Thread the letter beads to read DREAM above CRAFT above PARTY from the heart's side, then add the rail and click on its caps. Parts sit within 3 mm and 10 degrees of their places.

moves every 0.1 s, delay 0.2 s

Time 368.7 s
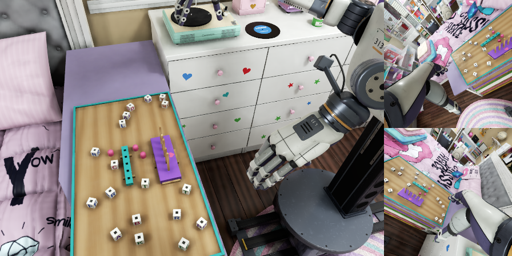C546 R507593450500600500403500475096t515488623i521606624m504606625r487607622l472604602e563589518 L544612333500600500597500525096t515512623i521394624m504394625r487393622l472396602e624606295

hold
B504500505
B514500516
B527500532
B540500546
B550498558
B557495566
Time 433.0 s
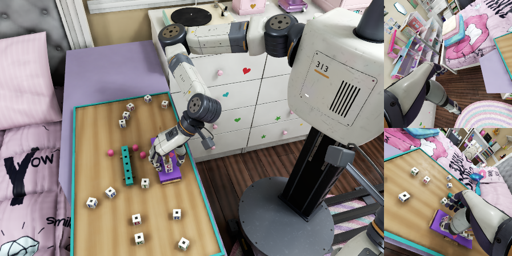C546 R485675376498600499402498478043t515518624i521576626m505576626r487575622l473577609e485625459 L544612276500600500577500564096t515512623i521394624m504394625r487393622l472396602e633606275

R511512447500511499500e507512434
R508515458500510500500
R505518474500507500500
R502517488500504500500
R501512497
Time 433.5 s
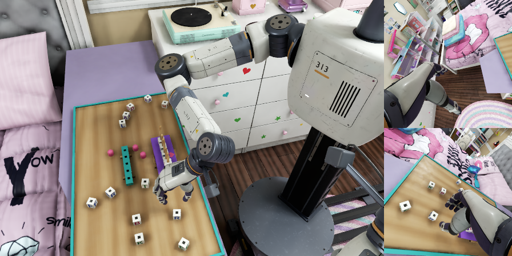C546 R490680351500600500400500497043t515518624i521576626m505576626r487576622l472578609e488631430 L544612276500600500577500564096t515512623i521394624m504394625r487393622l472396602e633606275

hold
R500501500
hold
hold
hold
R500510500t500513500i500487500m499487500r500488500l500487500
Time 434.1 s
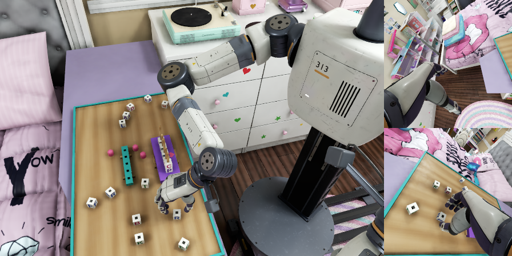C546 R490684349500600500400500499043t515518624i521576626m505576626r487576622l472578609e489633429 L544612276500600500577500563096t515512623i521394624m504394625r487393622l472396602e633606275

R501518500
R501519500500501500500t500509500i500490500m500491500r500491500l500492500
R500513500t500505499i500496499m500498499r500495499l500496500
R500507500t500509497i499495498m500498498r500494500l500495500
Rt501514496i499493497m500497498
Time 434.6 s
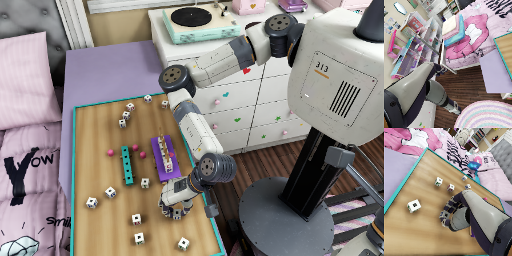C546 R490691349500600500400500500020t515529625i521564626m504564626r487564622l472566609e490636429 L544612276500600500577500564096t515512623i521394624m504394625r487393622l472396602e633606275

Rt501512497
R500498500i500493498
R500486500
R500471500e494485500
R500455501e491477500
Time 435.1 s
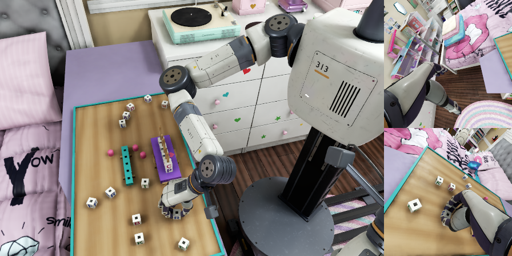C546 R490690349500600500400500500018t515531624i521564625m504564625r487559622l472561609e490636429 L544612276500600500577500563096t515512623i521394624m504394625r487393622l472396602e633606275

R499446504
R496446515500498500500e488468512
R494453528500496500500e485458527
R490469544500494500500e485459549
R489485555500492500500e492474563
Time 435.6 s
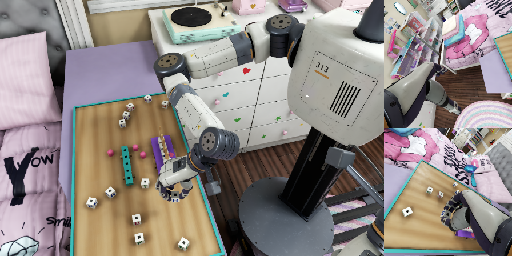C546 R489666355499600499400499497018t515531624i521564625m504564625r487559622l472561609e485621434 L544613276500600500577500563096t515512623i521394624m504394625r487393622l472396602e633606275

R488496560501490500500e499487573
R488499560501490501500e506492576
R488501557500490501500
R489503553500491500500
R491507541500493500500
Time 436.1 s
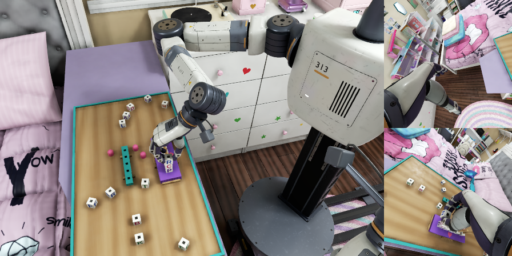C546 R483662383498600499402498482018t515531624i521564625m504564625r487559622l472561609e485613468 L544612276500600500577500563096t515512623i521394624m504394625r487393622l472396602e633606275

R494510527500495500500
R497510512
R499507504
R500503500
hold
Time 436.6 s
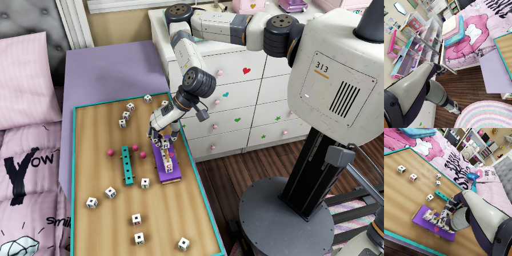C546 R481666396498600499403498474018t515531624i521564625m504564625r487559622l472561609e491612485 L544612276500600500577500564096t515512623i521394624m504394625r487393622l472396602e633606275

hold
R500502499
R499504499501500499500
R500506499
R500506500
R500507500
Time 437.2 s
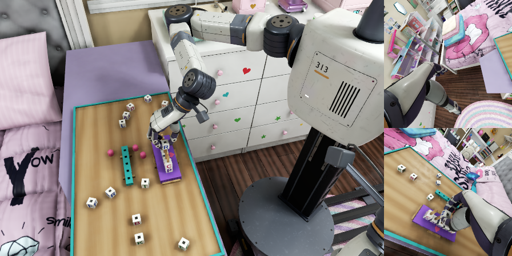C546 R481667395499600500403499474018t515531624i521564625m504564625r487559622l472561609e491613484 L544612276500600500577500564096t515512623i521394624m504394625r487393622l472396602e633606275

R500509500
R500514500
R500519500
R500522500
R500521500
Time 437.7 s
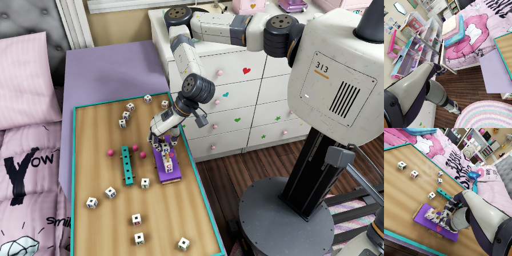C546 R481672395499600500403499474018t515531624i521564625m504564625r487559622l472561609e491615484 L544612276500600500577500563096t515512623i521394624m504394625r487393622l472396602e633606275

R500518500
R500513500
R500507500
hold
hold
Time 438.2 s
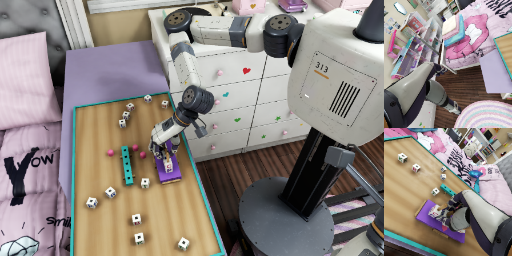C546 R481681395499600500403499474018t515531624i521564625m504564625r487559622l472561609e491618483 L544612276500600500577500563096t515512623i521394624m504394625r487393622l472396602e633606275

hold
R500501500t500505498i500496499m500498499
Rt501500500i500499500m500499500
Rt500498500i500502500m500502500r500502500l500502500
R500497500t500496500i500505500m500505500r500505500l500505500
R500485500t500489500i500511500m500510500r500516500l499514500
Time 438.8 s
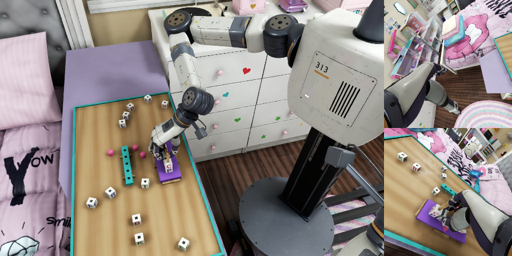C546 R481681395499600500403499474020t515530624i521564625m504565625r487559622l472561609e491618483 L544612276500600500577500563096t515512623i521394624m504394625r487393622l472396602e633606275

R499469501t500489500m500509500l499514500
R497454504500502500500t500492500l500511500
R493448510500504499500t500497500r500504500
R483461523500507499500
R472480538500509500500l501500500
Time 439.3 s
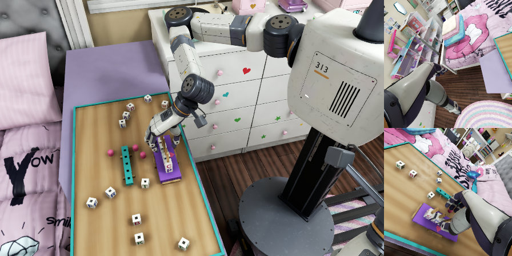C546 R480665397499600500403499477042t515518624i521575625m504575625r487575622l472578609e492613486 L544612276500600500577500563096t515512623i521394624m504394625r487393622l472396602e633606275

R465500546500510500500
R464512549500510500500
R464517548500510500500
R465517547500510500500
R465517547500510500500
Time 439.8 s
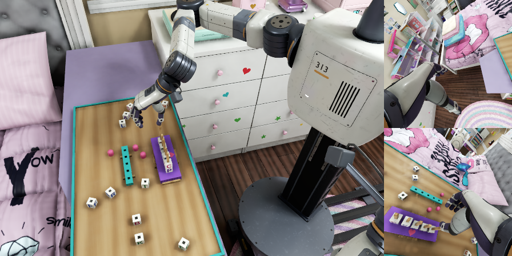C546 R464664418500600500400500493042t515518624i521575625m504575625r487576622l473578609e503608503 L544612276500600500577500563096t515512623i521394624m504394625r487393622l472396602e633606275

R464517548500510500500
R465518548500510500500
R465518548500510501500
R467521545500509501500
R470524540500509500500
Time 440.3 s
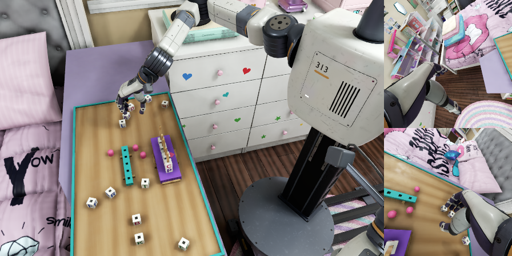C546 R446673442500600500401500510042t515518624i521575625m504575625r487576622l473578609e511604511 L544612276500600500577500563096t515512623i521394624m504394625r487393622l472396602e633606275

R479525528500507500500
R488523516501505500500
R496515506501503501500
R499508501
R500503499
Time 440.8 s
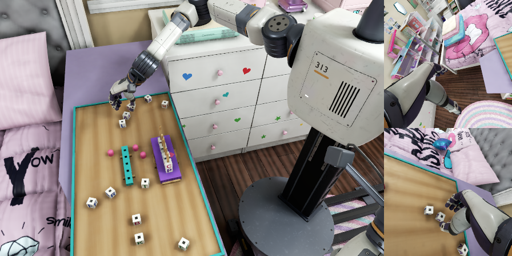C546 R437684455500600500402500521042t515518624i521575625m504575625r487576622l473578609e510605510 L544612276500600500577500564096t515512623i521394624m504394625r487393622l472396602e633606275

hold
hold
hold
R501509500t500512500i500488500m500489500r501487500l500488500
R501517500
R501519500t500511500i500488500m500488500r500492499l500489500
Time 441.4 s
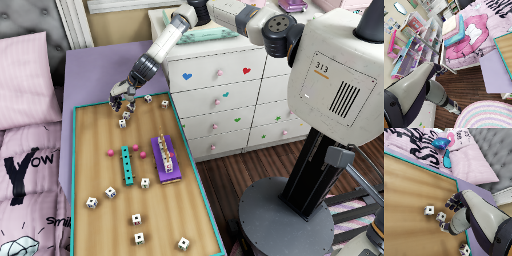C546 R437685455500600500402500521042t515518624i521575625m504575625r487575622l473577609e510606510 L544612276500600500577500563096t515512623i521394624m504394625r487393622l472396602e633606275

R500514500t500503500m500495500r500496499
R500507500t500498500i500499500m500499500r500497500l500497500
Rt500504499i500498499r500495500l500496500
Rt501510497i500496498
R500498500t501513496i499494498m500498499
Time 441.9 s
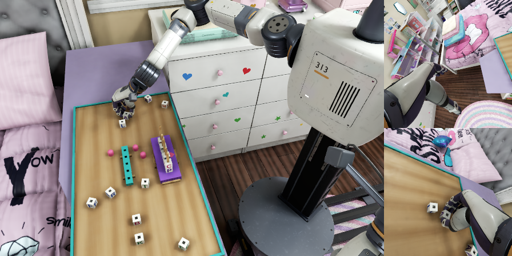C546 R437691455500600500402500521021t515527624i521563626m504563625r488562622l472564609e508607508 L544612276500600500577500563096t515512623i521394624m504394625r487393622l472396602e633606275

R501486498t501511497
R504473495i499492498m501495498r500499500l500499500
R511462486500498500500
R520460476500495500500r500499500
R527465466500492500500m500496499
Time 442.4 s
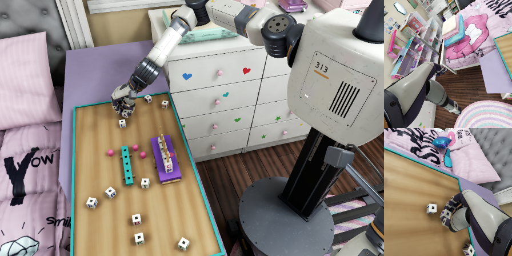C546 R438685453500600500402500521018t515531624i521563625m504564625r488559621l472560609e510605510 L544612276500600500577500563096t515512623i521394624m504394625r487393622l472396602e633606275

R532473460500490500500
R535480457500489500500
R535482456500488500500
R535482456500488500500
R535482456499488500500e484504486
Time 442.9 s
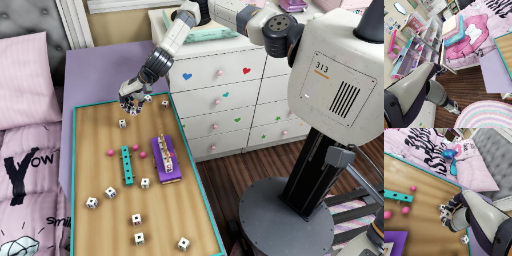C546 R453670435499600500400499506018t515530624i521563625m504563625r488558621l472560609e509605509 L544612276500600500577500563096t515512623i521394624m504394625r487393622l472396602e633606275

R535482457499488500500e482503482
R535482457500488500500e480503478
R534487458500488500500e479506474
R532492461500489500500e479506472
R524502471500492500500
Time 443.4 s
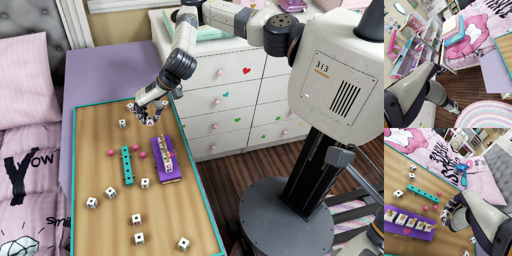C546 R470661413498600500401498485018t515530624i521563625m504563625r488558621l472560609e500607500 L544612276500600500577500564096t515512623i521394624m504394625r487393622l472396602e633606275

R514510482500494500500
R506512493
R502508498
hold
hold
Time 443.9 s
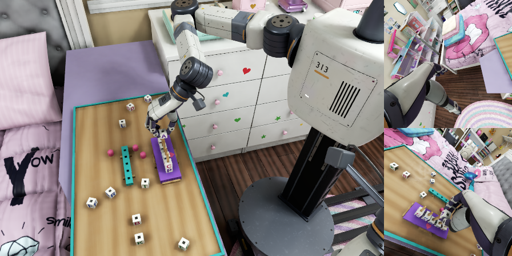C546 R479663403498600500403498474018t515530624i521563625m504563625r488558621l472560609e496610493 L544612276500600500577500563096t515512623i521394624m504394625r487393622l472396602e633606275

hold
hold
R500503500500500501500
R500505500
R500506500
R499506500
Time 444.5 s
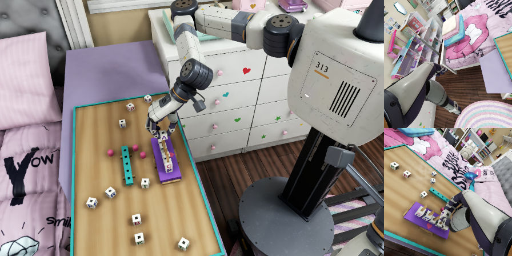C546 R479664403497600499403497474018t515530624i521563625m504563625r488558621l472560609e496610493 L544612276500600500577500563096t515512623i521394624m504394625r487393622l472396602e633606275

R500508500
R500511500
R500517500
R500522500
R500526500
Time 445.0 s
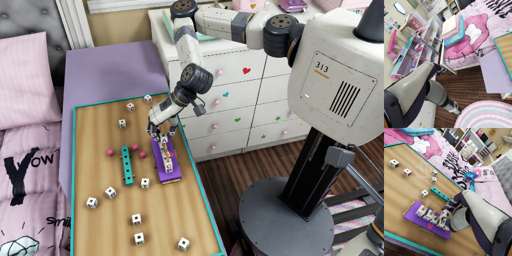C546 R479668403497600499403497474018t515530624i521563625m504563625r488558621l472560609e496612493 L544612276500600500577500563096t515512623i521394624m504394625r487393622l472396602e633606275

R500526500
R500522500
R500515500
R500508500
hold
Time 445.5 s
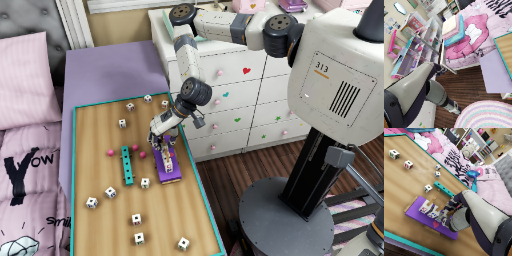C546 R479680403497600499403497474018t515530624i521563625m504563625r488558621l472560609e495616491 L544612276500600500577500563096t515512623i521394624m504394625r487393622l472396602e633606275

hold
hold
R500500500t501505499i500496499m500498499
R500501500t500501500i500499500m500499500
Rt500498500i500502500m500502500r500502500l500502500
R500498500501499500500t500496500i500504500m500505500r500505500l500505500
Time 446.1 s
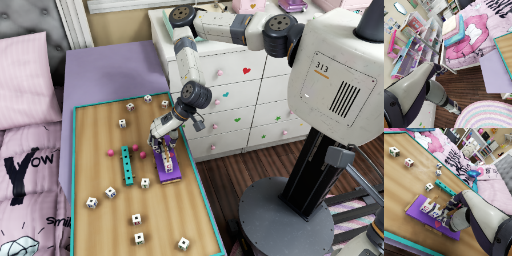C546 R479681403497600499403497474019t515530624i521563626m504563625r488558621l472560609e495616491 L544612276500600500577500563096t515512623i521394624m504394625r487393622l472396602e633606275

R500484500501495500500t500490500i500512500m500509500r500517500l501511500
R500469500500490500500t500490500i500511500m500510500l500515500
R500453500500485500500t500493500r500510500
R498447498500482500500i500502500r500504500l500507500
R485458488500481500500
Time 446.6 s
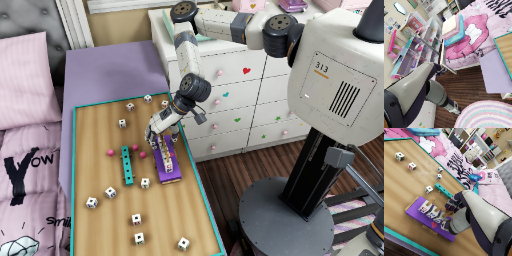C546 R479671403497600500407497463041t515519624i521575626m504574625r488574622l472575609e497612495 L544612276500600500577500563096t515512623i521394624m504394625r487393622l472396602e633606275

R471478476500480499500e493492491
R460498467500480499500
R456510463500480499500
R455518463500480500500
R455520463500480500500
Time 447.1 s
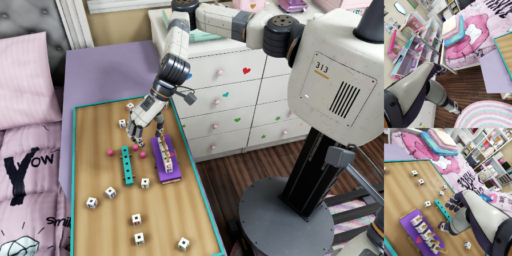C546 R465661391499600500425499434042t515518624i521575626m504575625r487576622l473578609e494609491 L544612276500600500577500564096t515512623i521394624m504394625r487393622l472396602e633606275

R454521463500480500500
R454520462500480500500
R454520462500480500500
R455521463500480500500
R458523465500481500500
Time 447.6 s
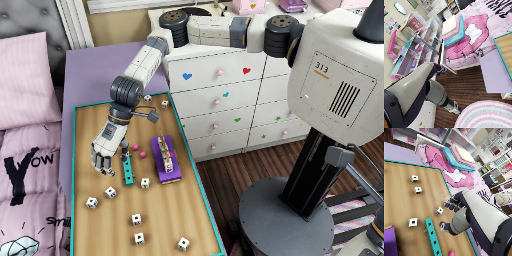C546 R442670372500600500453500412042t515518624i521575626m504575625r487576622l473578609e485614469 L544612276500600500577500564096t515512623i521394624m504394625r487393622l472396602e633606275

R463525469500482500500
R475526478500486501500
R487526489500489501500
R496520497
R500512500
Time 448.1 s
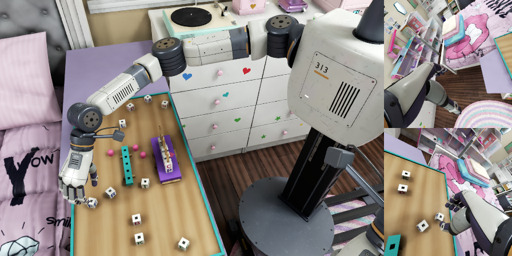C546 R427681359500600500478500402042t515518624i521575626m504575625r487576622l473578609e484623443 L544613276500600500577500564096t515512623i521394624m504394625r487393622l472396602e633606275

R500505500
R500502500501500500500
Re500496499
hold
hold
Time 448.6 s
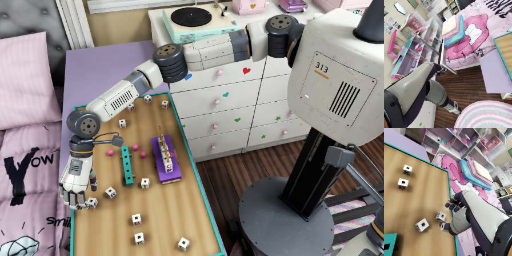C546 R426684359500600500480500402042t515518624i521575626m504575625r487576622l473578609e484624441 L544612276500600500577500563096t515512623i521394624m504394625r487393622l472396602e633606275

hold
R500510500t500510500i500488500m500489500r500489500l500490500
R500518501t500512500i500487500m500488500r500488500l500489500
R501520501t500511500i500491499m500488500r500488500l500489500
R500513500t500503500i500495499m500495500
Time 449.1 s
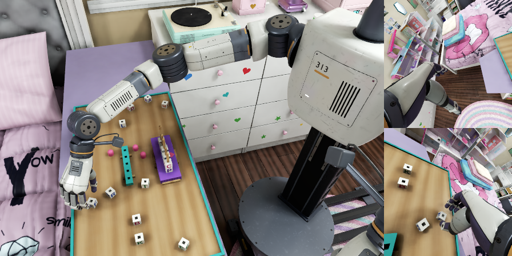C546 R427688359500600500480500402026t515525624i521566626m504567625r487567622l472570609e485625440 L544612276500600500577500563096t515512623i521394624m504394625r487393622l472396602e633606275

R500507500t500498500i500499500m500499500r500497500l500496500
Rt500503499i500497499m500500499r500496500l500495500
Rt501509498i500495499m500499499r500496500
R501498501t501512497i500493498m500497499
R504487504500502500500
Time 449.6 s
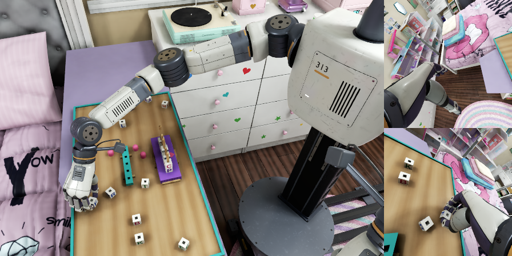C546 R426691359500600500480500402019t515529624i521562625m504563625r487559622l472561609e485627440 L544612276500600500577500563096t515512623i521394624m504394625r487393622l472396602e633606275

R509477510500505500500i500492498m500495499r500498500l500498500
R518476520500511500500i500491498
R528483529499516500500t501510498e500479560
R535491534499520500500t501511497
R537497535499521500500
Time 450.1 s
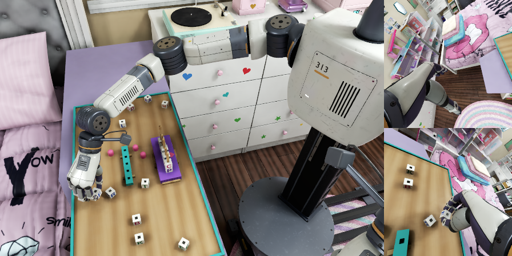C546 R433683367499600500467500406018t515529624i522561626m504562625r487556622l472559609e484621457 L544612276500600500577500563096t515512623i521394624m504394625r487393622l472396602e633606275

R537499534499521499500
R536498535499520499500
R535494535500520499500
R535488534500521500500
R533483532500521500500
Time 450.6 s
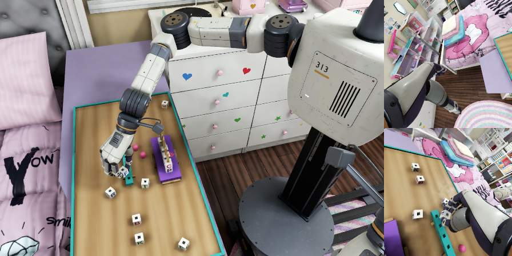C546 R451681385499600499436499423017t515529624i522561626m504562625r487556622l472558609e490616482 L544612276500600500577500563096t515512623i521394624m504394625r487393622l472396602e633606275

R532478531500521500500
R530474530500521499500
R529472529500521499500
R528472529500521499500
R528475528500520500500
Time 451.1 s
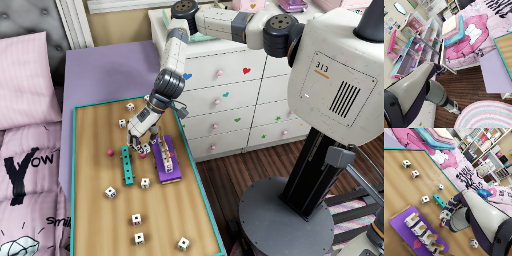C546 R467670400498600499413497451017t515529624i522561626m504562625r487556622l472558609e498611496 L544612276500600500577500563096t515512623i521394624m504394625r487393622l472396602e633606275

R522487523501516500500
R515499516501512499500
R508506508
R503506502
R500504500
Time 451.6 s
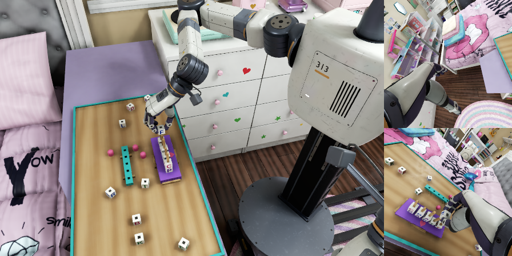C546 R477665410498600499404497473017t515529624i522561626m504562625r487556622l472558609e501609501 L544612276500600500577500563096t515512623i521394624m504394625r487393622l472396602e633606275

hold
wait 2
R499502500500501500500
R498504500
R499506500
R500506500
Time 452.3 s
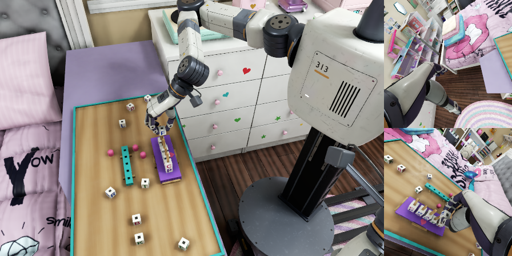C546 R477666410498600499403498474017t515529624i522561626m504562625r487556622l472558609e501609500 L544612276500600500577500563096t515512623i521394624m504394625r487393622l472396602e633606275

R500507500
R500509499
R500514500
R500519500
R500522500
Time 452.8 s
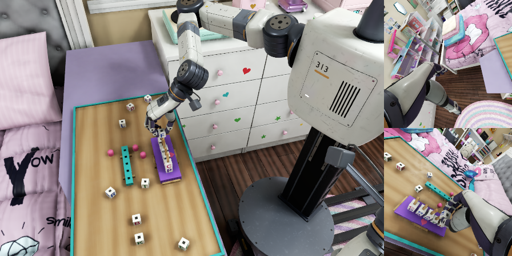C546 R476670410498600499403498474017t515529624i522561626m504562625r487556622l472558609e501610500 L544612276500600500577500563096t515512623i521394624m504394625r487393622l472396602e633606275

R500522500
R500517500
R500513500e498501498
R500507500e498498498
hold
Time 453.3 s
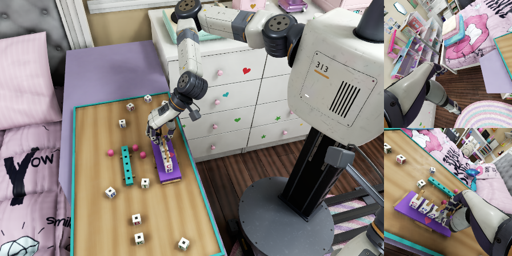C546 R476680410498600499403498474017t515529624i522561626m504562625r487556622l472558609e500613498 L544612276500600500577500563096t515512623i521394624m504394625r487393622l472396602e633606275

hold
Rt502511497i499492497m501495497
hold
R500501500t501506499i499496499m500498499
Rt499500500i501500500m499501501
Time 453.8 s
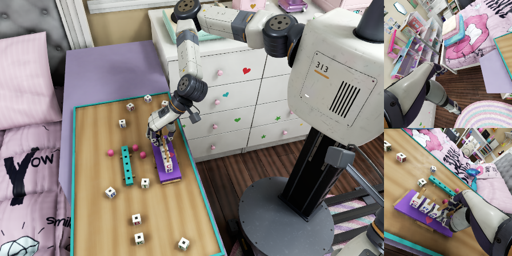C546 R476681410498600499403498474017t516529624i521561625m504561625r487556622l472558609e500612498 L544612276500600500577500563096t515512623i521394624m504394625r487393622l472396602e633606275

R500501500t499498500i501502500m499503501r500502500l500502500
Rt499496500i501504500m500505500r500505500l500505500
R500493500500497500500t500490500i500513500m500512500r500517500l500515500
R500480500500490500500i499513500m500511500r500514500
R500469500500485500500t500494500i499509500l500511500
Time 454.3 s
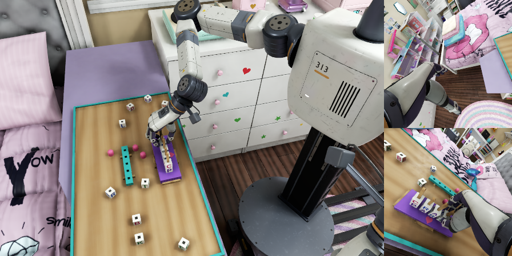C546 R476681410498600499403498474025t515525624i522565626m504566625r487560622l472562609e500612498 L544612276500600500577500563096t515512623i521394624m504394625r487393622l472396602e633606275

R500463500500482500500r500506500l500507500
R499462496500481500500
R496463490500480500500
R493470482500480499500i500499500
R490478473500480499500
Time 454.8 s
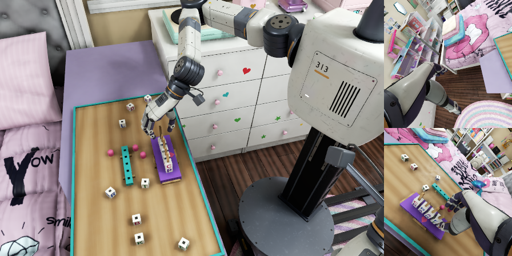C546 R476665409498600499414498449043t515518624i521576626m504575626r487575622l472577610e505606505 L544612276500600500577500563096t515512623i521394624m504394625r487393622l472396602e633606275

R488487467500480500500
R488496464500480500500
R488502464500480500500
R487506464500480500500
R488511466500481500500
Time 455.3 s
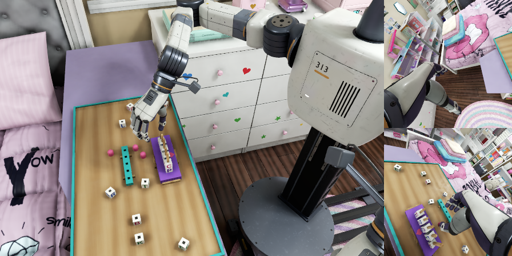C546 R471657394499600499437499422042t515518624i521575626m504575626r487576622l472578610e497608495 L544612276500600500577500564096t515512623i521394624m504394625r487393622l472396602e633606275

R489517468500480500500e484506470
R491525474500480500500
R493530481500480501500
R496536489500481500500
R498537495500481500500
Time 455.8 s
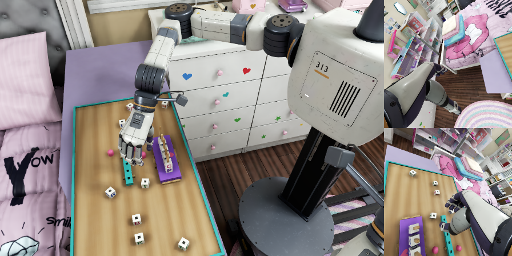C546 R466666379500600500467500405042t515518624i521575626m504575626r487576622l472578610e490613482 L544612276500600500577500563096t515512623i521394624m504394625r487393622l472396602e633606275

R499536499500482500500
R500530500500485501500
R500521500500490501500
R500512500500495500500
R500506500
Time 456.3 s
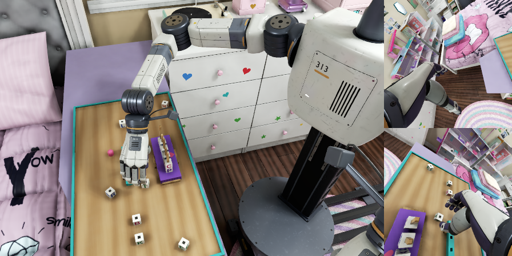C546 R465682377500600500496500400042t515518624i521575626m504575626r487576622l472578610e489619477 L544612276500600500577500563096t515512623i521394624m504394625r487393622l472396602e633606275

hold
hold
hold
R500509501t500512500i500487500m500488500r500488500l500490500
R500517501
R500519501t500512500i500491500m500488500r500489500l501490499
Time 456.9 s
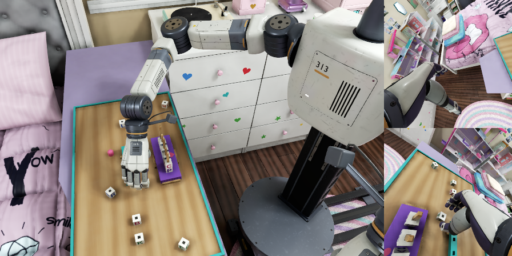C546 R465685377500600500499500400042t515518624i521575626m504575626r487575622l472578610e489620476 L544612276500600500577500563096t515512623i521394624m504394625r487393622l472396602e633606275

R500513500t500504500i500496500l501494499
R500507500t500499500m500499500r500495500l500494500
Rt501504499i500495499m501499499r500494500l500493500
Rt501510497i500493498m501498499
R500498500500501500500t501513496i499493497m500497498
